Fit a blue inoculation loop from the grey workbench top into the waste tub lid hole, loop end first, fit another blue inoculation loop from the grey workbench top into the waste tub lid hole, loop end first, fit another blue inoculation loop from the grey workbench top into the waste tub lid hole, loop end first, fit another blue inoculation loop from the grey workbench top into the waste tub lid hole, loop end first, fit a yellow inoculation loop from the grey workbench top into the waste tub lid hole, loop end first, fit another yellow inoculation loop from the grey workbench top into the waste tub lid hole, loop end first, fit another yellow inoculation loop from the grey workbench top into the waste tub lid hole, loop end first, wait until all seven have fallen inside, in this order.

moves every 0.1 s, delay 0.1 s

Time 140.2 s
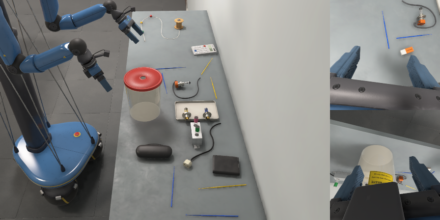C541 R427734558539592509457510590094e330707562 L460732667567573484481495402094e344708666

hold
R500502500 L500502500
R500508500e500509500 L500508500e500509500
R500517500e500518500 L500517500e500518500
R500523500e500522500 L500523500e499522500
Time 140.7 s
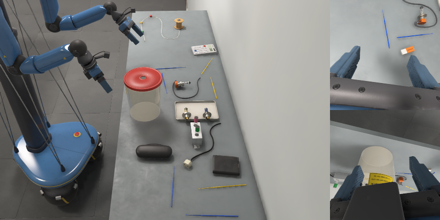C541 R427735558539592509457510590094e329708562 L460734667567573484481495402094e344709666

R500525500e499521500 L500525500e499521500
R500523500e499521500 L500523500e499521500
R500521500e500521500 L500521500e500521500
R500520500e500521500 L500520500e500521500
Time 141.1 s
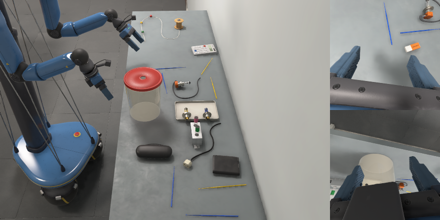C541 R428747558539592509457510590094e329718562 L461746667567573484481495402094e344719666

R500519500e500521500 L500519500e500521500
R500515500e502520500 L500515500e501521500
R500507500e502513500 L500507500e501513500
hold
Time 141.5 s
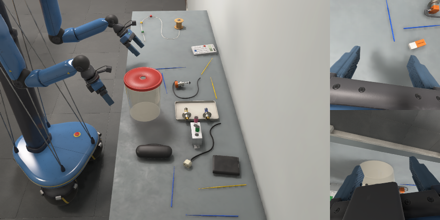C541 R428754558539592509457510590094e330727562 L460753667567573484481495402094e344728666

hold
hold
hold
L509500492502508501460
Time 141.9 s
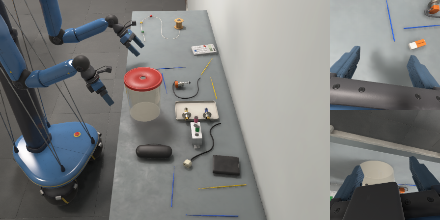C541 R427755558539592509457510590094e330728562 L460753667567573484481495402094e344729666

L518500484504515502460
L523500481505517502460
L523500481505518502460
L522500481504518502460
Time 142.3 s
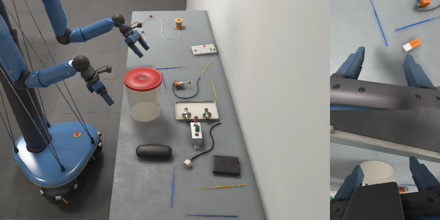C541 R428755558539592509457510590094e330728562 L468753660561576475461500408070e354729667

L522500481504518501461
L521499481504518501500
L520500482505518501500
L519501483505518501500
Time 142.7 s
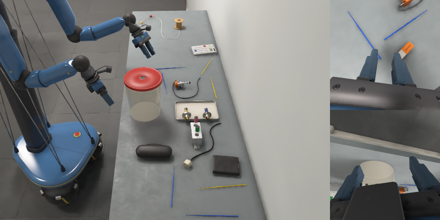C541 R427755558539592509457510590094e330728562 L478753652550579464437505422024e369726668

L519502483505518501500
L517504484505517501500
L514507486505517501500
L512509488505517501500
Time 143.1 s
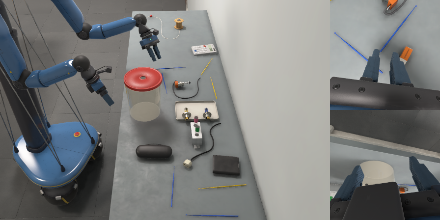C541 R428755558539592509457510590094e330728562 L486755645539583459419509442024e383721668

L510512490505517502500
L508515492505518503500
L507517494505518503500
L507519495505517502500
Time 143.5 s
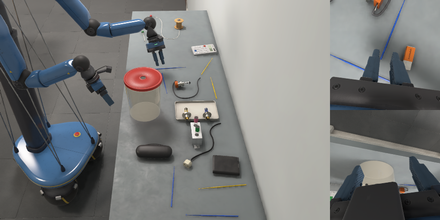C541 R428755558539592509457510590094e330728562 L490761640524587457406509467024e395715667

L506519496505515502500
L503511498504510502500
hold
hold
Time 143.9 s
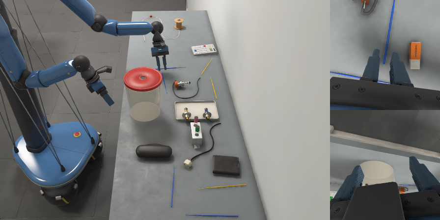C541 R428755558539592509457510590094e330728562 L492768639513590458401508486024e405708665

hold
hold
L500502500
L500505500
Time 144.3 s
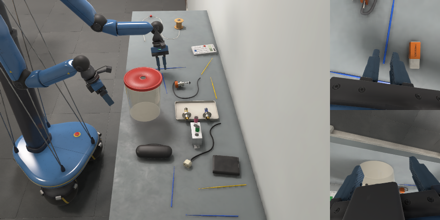C541 R427755558539592509457510590094e330728562 L492768639513590459401508486024e405708665

L500506500
L499505500
L499505499
L499506499
